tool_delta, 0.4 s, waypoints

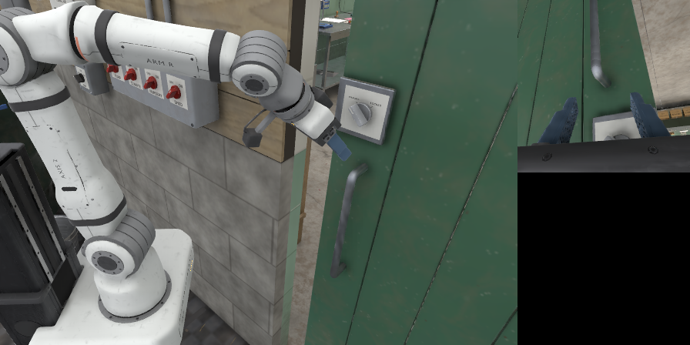R 136 299 551, 60 74 31, -46 0 89, 60. Camera 1579, 0 55 84, 100 -1 0

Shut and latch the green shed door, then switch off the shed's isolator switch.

R549498559
